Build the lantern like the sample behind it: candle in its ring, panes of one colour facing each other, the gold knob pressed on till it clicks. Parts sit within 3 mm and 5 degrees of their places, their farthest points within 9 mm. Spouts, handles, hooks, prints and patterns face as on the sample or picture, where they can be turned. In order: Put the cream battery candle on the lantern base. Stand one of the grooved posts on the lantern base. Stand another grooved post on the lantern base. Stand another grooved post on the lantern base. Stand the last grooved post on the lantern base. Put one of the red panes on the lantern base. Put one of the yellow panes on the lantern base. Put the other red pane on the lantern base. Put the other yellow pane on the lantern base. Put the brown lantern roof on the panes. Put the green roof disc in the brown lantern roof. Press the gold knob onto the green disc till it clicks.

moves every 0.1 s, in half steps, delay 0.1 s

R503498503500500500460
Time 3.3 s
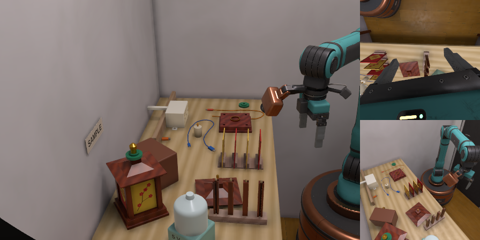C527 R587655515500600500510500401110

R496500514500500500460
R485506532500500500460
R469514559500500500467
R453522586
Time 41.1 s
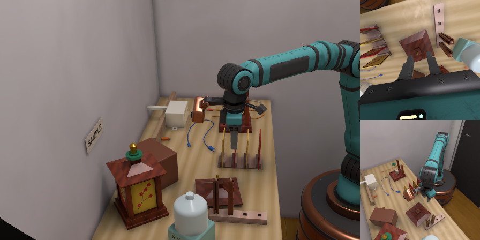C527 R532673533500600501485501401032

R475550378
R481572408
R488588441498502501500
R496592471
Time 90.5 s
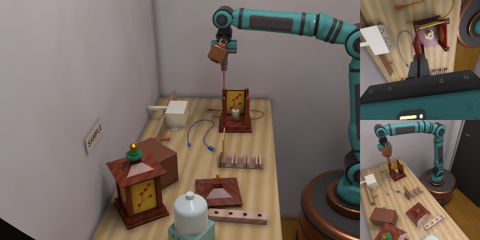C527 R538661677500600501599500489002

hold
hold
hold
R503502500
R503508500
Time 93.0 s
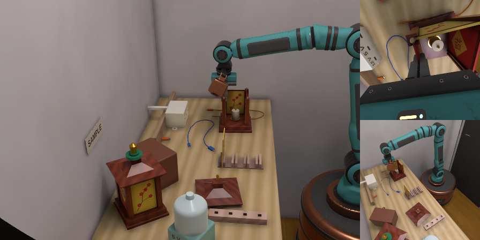C527 R538698676500600500599500489003

R502492499
R504484499
R504468499
R503446497
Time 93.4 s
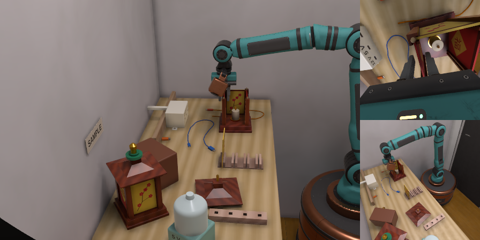C527 R538697676500600500599500490026

R502418493
R500398482
R496406447500502500500
R492428412
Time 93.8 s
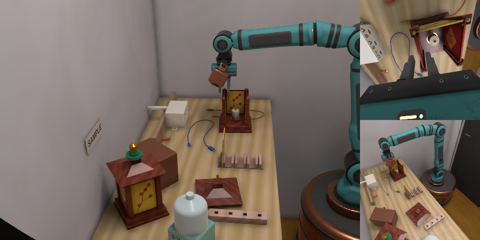C527 R538686676500600500599500490026

R488464380500502500500
R486490366500502500500
R487510360
R487518357500502500500
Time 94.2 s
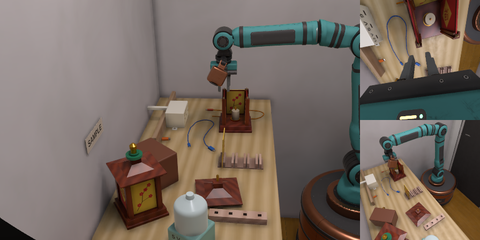C527 R536678656500600501599500488026

R488522359498504501500
R488524359
R487526360
R487526360
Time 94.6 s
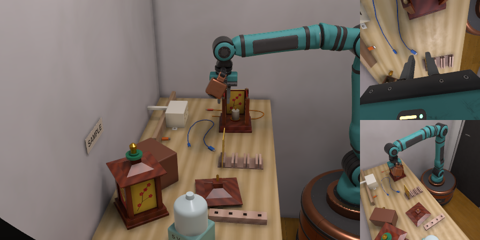C527 R534682633500600501599500486026

R487526360499502498500
R488528362
R486538369498504501500
R488550383
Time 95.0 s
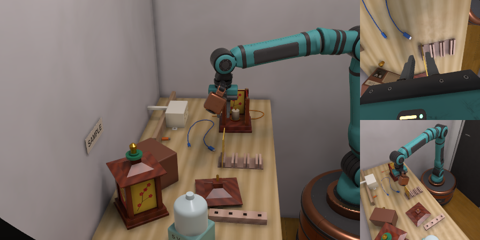C527 R531686613501600501599499486026

R491568417498502501500
R497576454
R501572483
R502560496
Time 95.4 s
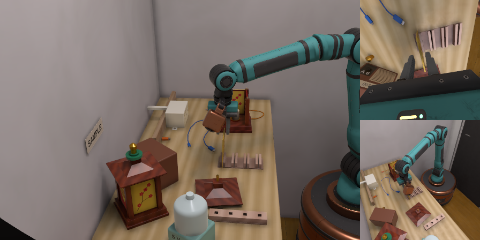C527 R529698597500600501599500484026

R503536500
R501518502
hold
hold
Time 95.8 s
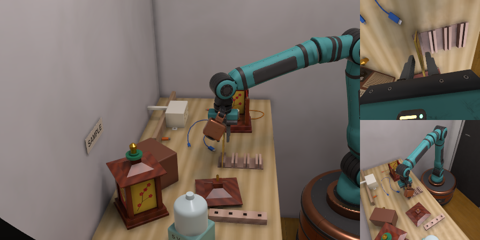C527 R530704596500600500599500484026

hold
hold
hold
R501498504
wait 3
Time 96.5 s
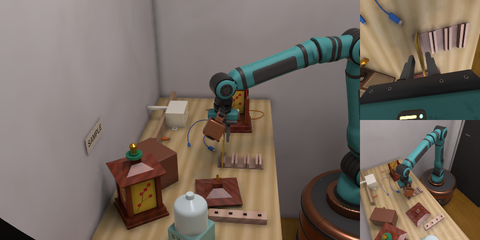C527 R529704597500600500599500484026

hold
R502498499
R500498497500500500473
hold
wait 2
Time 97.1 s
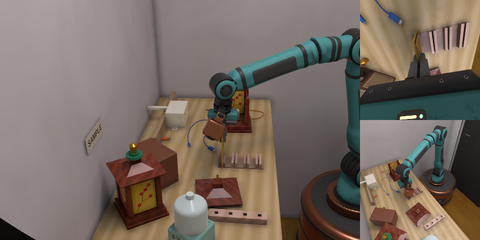C527 R529704596500600500599500484003

R501494502
R501478502
R503456503
R506436510500510500500
R510426521500520500500
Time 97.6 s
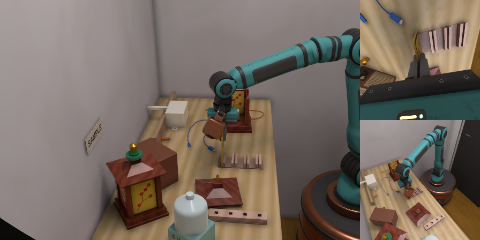C527 R529703596500600500599500484002

R513428536500532500500
R515432551500540500500
R520440562500544500500
R524446570500546500500
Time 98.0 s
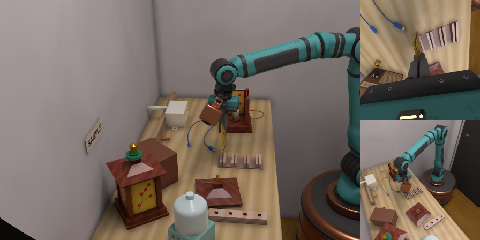C527 R530692600500600500596500473002

R525452571500546500500
R525456574501546502500
R525456574501548502500
R525456574501548502500
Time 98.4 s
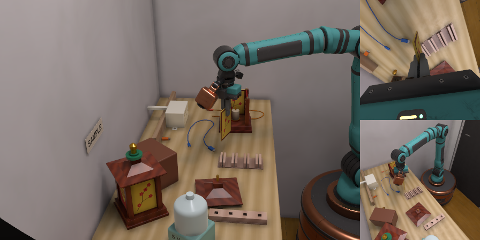C527 R534682613500600499584500445002

R525456574502548499500
R525456574502546499500
R526456575502546499500
R525456574500546500500
